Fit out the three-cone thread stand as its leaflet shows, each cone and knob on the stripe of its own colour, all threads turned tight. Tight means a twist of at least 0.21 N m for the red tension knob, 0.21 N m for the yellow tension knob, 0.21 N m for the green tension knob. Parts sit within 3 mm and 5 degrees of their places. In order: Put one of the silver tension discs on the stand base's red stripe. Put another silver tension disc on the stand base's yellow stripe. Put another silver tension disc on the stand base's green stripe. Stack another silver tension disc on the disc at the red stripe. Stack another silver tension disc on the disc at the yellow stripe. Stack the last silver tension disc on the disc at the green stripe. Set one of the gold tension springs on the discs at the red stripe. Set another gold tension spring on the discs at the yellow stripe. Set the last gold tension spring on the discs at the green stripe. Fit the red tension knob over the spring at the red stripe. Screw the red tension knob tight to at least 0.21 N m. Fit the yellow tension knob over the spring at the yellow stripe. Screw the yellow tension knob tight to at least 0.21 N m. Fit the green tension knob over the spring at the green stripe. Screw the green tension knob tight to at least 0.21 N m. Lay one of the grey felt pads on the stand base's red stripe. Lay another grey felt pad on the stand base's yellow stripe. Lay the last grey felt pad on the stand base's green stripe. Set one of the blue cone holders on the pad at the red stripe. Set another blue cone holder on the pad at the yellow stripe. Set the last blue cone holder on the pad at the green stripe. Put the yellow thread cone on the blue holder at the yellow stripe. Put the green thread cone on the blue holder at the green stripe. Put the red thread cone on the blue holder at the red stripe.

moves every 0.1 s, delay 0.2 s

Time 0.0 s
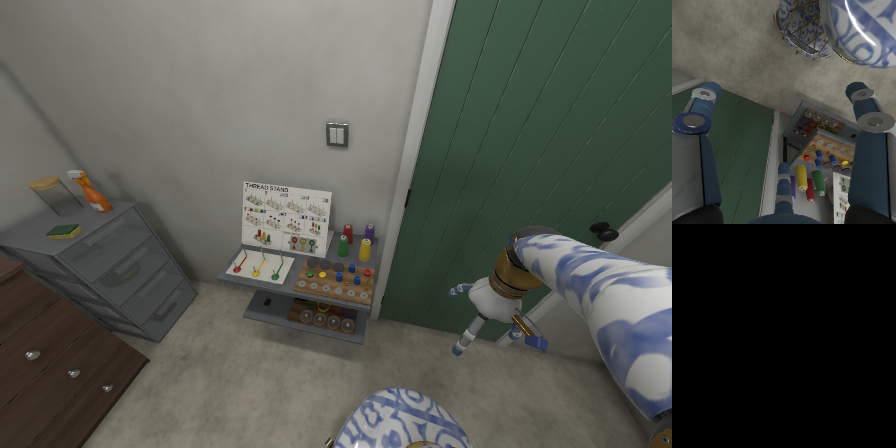C540 R582626312500600501405500530142t500418647i571541647m429541647e547533244

hold
B500502500
B501507500
B503514500
B504521500
B505527500
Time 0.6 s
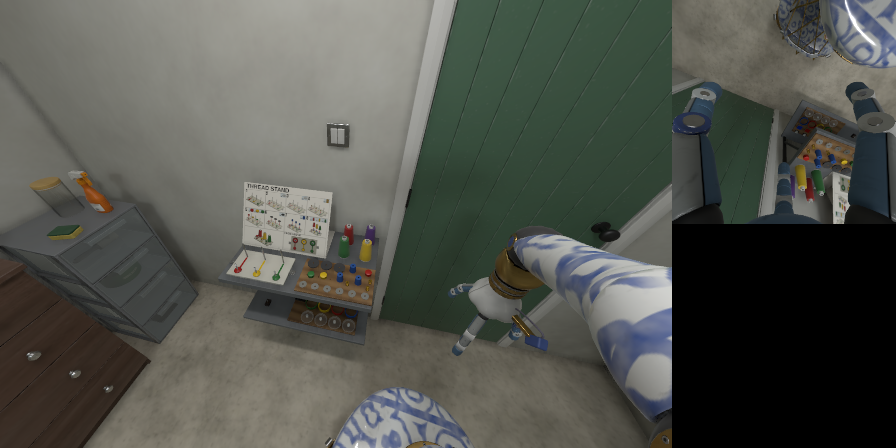C540 R582626312500600501405500530142t500418647i571541647m429541647e547533245

B506533500
B507539500
B508544500
B509548500
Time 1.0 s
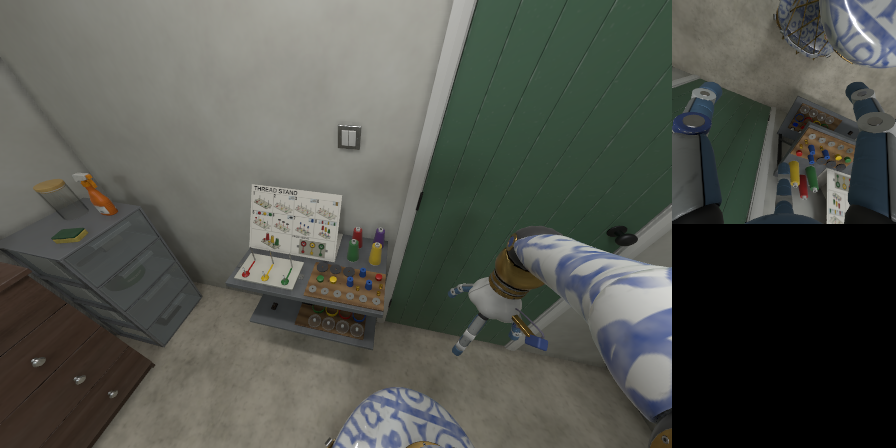C540 R582626312500600501405500530142t500418647i571541647m429541647e547533244

B510552499
B510555499
B510557500
B511558500
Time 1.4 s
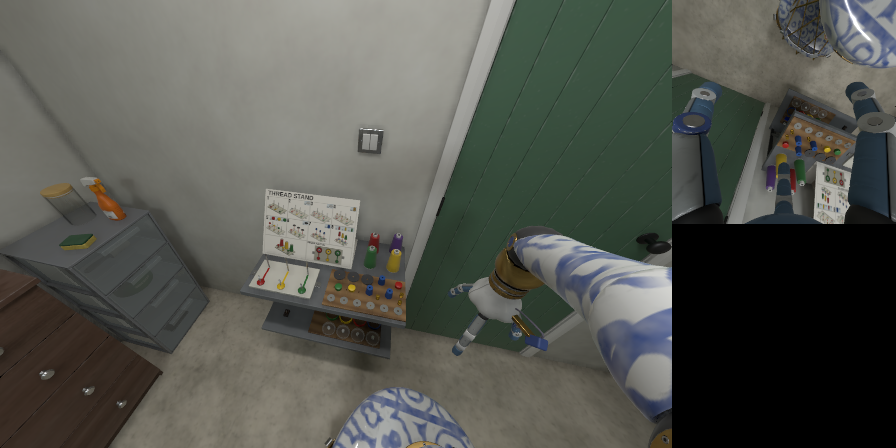C540 R582626312500600501405500530142t500418647i571541647m429541647e547533244

B511559500
B511558500
B510557500
B510555499
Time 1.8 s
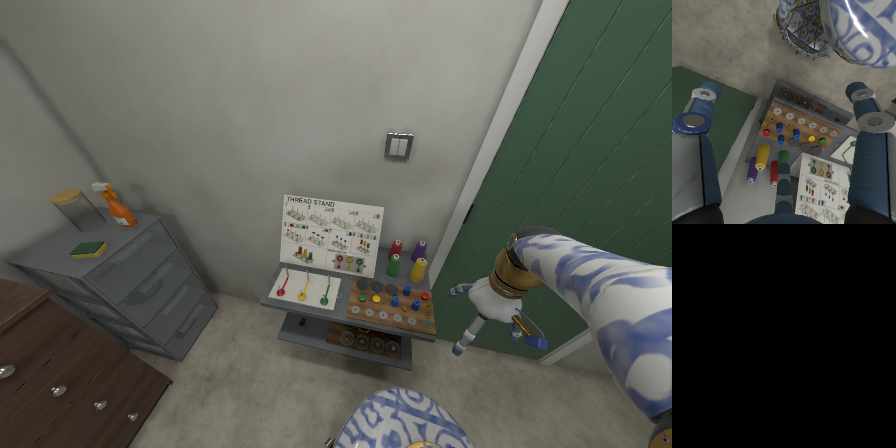C540 R582626312501600501405500530142t500418647i571541647m429541647e548533244

B510553499
B509549500
B508545500
B507540500
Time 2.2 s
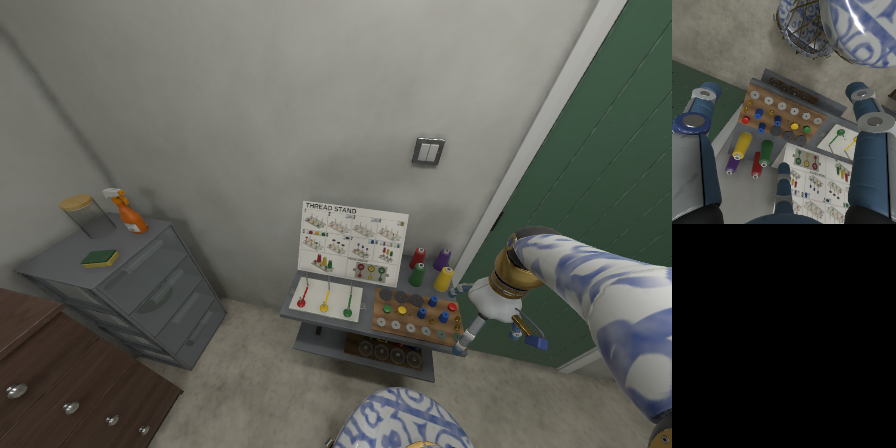C540 R582626312501600501405500530142t500418647i571541647m429541647e548533244

B506535500
B505528500
B504522500
B503515500
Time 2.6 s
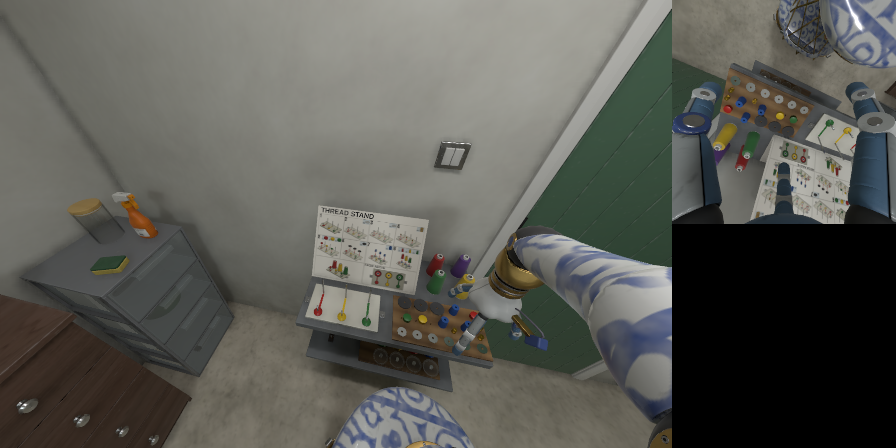C540 R582626312501600501405500530142t500418647i571541647m429541647e548533244

B502509500
hold
hold
hold
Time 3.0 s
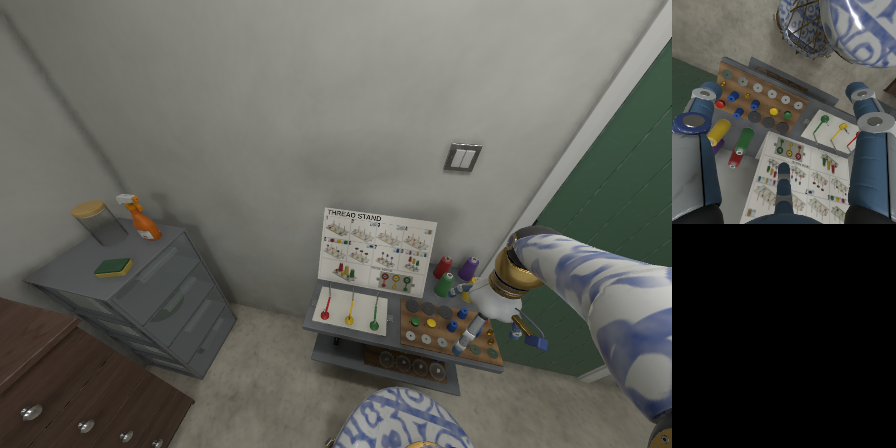C540 R582626312501600501405500530142t500418647i571541647m429541647e548533244

hold
hold
hold
hold
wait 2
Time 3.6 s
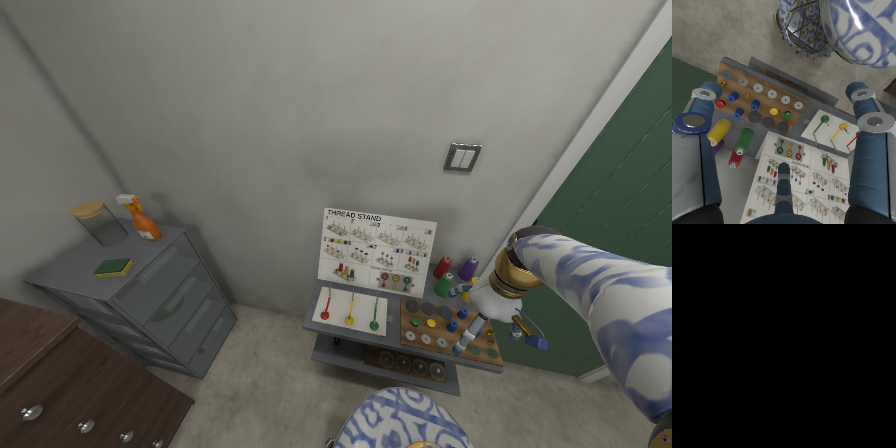C540 R582626312500600501405500530142t500418647i571541647m429541647e547533244

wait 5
R499493501t500505500i496498500m504498500
R497487504t500510500i491495500m509495500
R491491511500496500500t500511500i490494500m510494500
R485502517500492500500t500510500i491495500m509495500
R484519520500488500500t500507500i491495500m509495500
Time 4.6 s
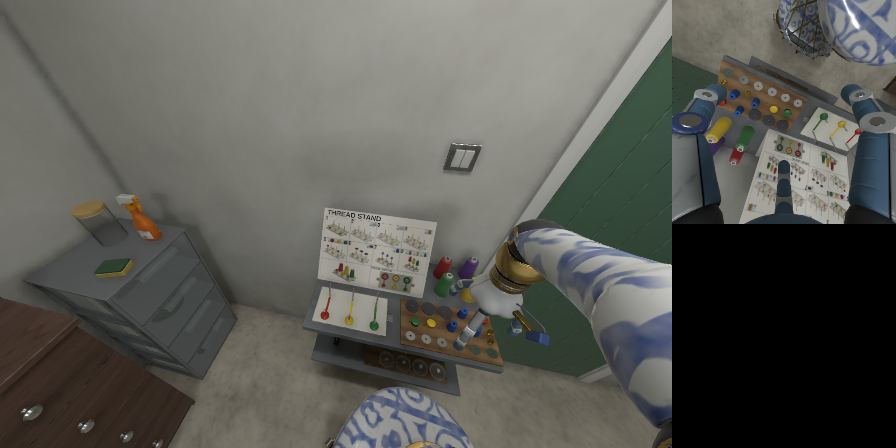C540 R580623314501600501404500528129t500427647i563536647m437536647e547533245

R484535518500484500500t500506500i491495500m509495500
R486545516500482501500t500505500i491495500m509495500
R488548514500482501500t500506500i491495500m509495500
R489549513501482500500t500507500i491495500m509495500
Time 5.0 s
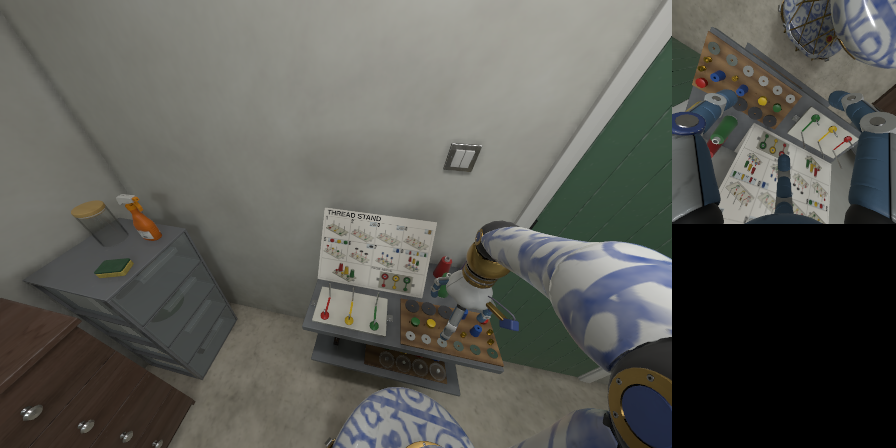C540 R574636322500600500400500507107t500436647i552530647m448530647e550534255

R489550513501482500500t500508500i491494500m509494500
R489549513501482500500t500508500i490494500m510494500
R489549513500482500500t500508500i490494500m510494500
R490545512500484500500t500508500i489494500m511494500
